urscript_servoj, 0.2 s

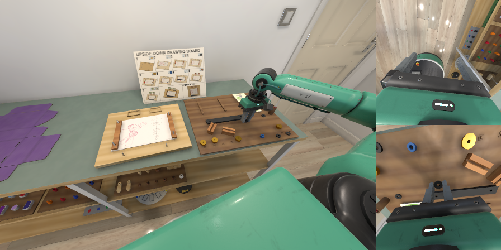R joints 105 88 -104 118 -89 91 38, 435 -483 54, 0 1 -100, 15 99 1, 21. L joints 98 130 -93 128 -91 95 -103, 199 602 45, 0 -1 -100, 98 -19 0, 110. Torso joints 493. Base. Head -23 46. Camera 125 -32 486, 64 -27 -72, -39 -92 0
servoj([1.8366, 1.5392, -1.8142, 2.0561, -1.5481, 1.5833, 0.6680]) # right
rq_move(205) # right
servoj([1.7045, 2.2670, -1.6249, 2.2261, -1.5962, 1.6612, -1.8001]) # left
rq_move(0) # left
set_torso([0.493])
set_base([0.000, 0.000, 0.0000])
set_head([-0.4039, 0.7972])

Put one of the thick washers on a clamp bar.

servoj([1.8697, 1.4522, -1.7842, 2.0650, -1.4949, 1.6271, 0.7613]) # right
rq_move(255) # right
servoj([1.7043, 2.2664, -1.6281, 2.2255, -1.5980, 1.6588, -1.8001]) # left
set_torso([0.494])
set_base([0.000, 0.000, -0.0004])
